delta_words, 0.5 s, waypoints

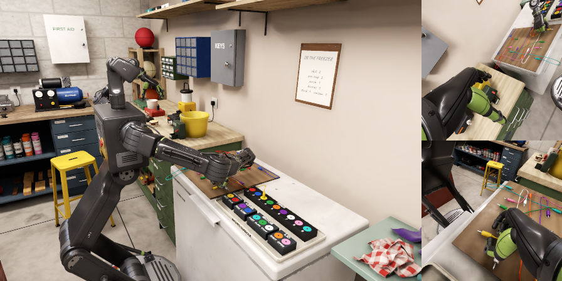R 27 668 1168, -32 90 -28, -66 0 75, 12, tips 18 28 107, 17 66 108, 6 44 74, -10 40 66, -21 39 59. L -354 319 1637, -1 100 0, -100 -1 0, 96, tips 15 12 123, 21 -106 124, 4 -106 125, -13 -107 122, -28 -104 102. Base. Camera 686, 0 34 94, 100 0 0

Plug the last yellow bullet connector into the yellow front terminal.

R left 6 down 17 near 5i500500501m500500499r500500499l500500499
